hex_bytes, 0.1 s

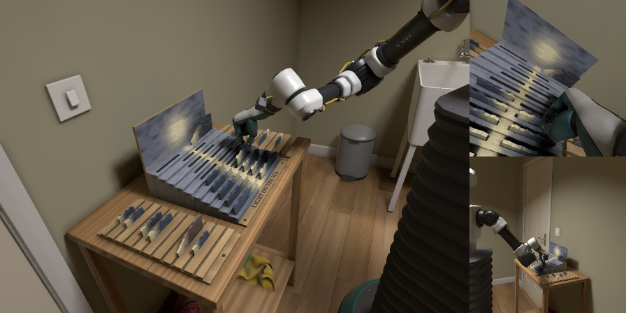R 3 416 751, -11 99 -4, -84 -7 54, 0, tips 15 36 125, 17 51 125, 6 44 64, -10 41 58, -22 41 52. Base. Camera 1354, -3 52 86, 100 6 0

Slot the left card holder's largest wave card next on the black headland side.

80280C80A800800800FFF80D8057FF80080080080080080080180B7F4800800800800800800
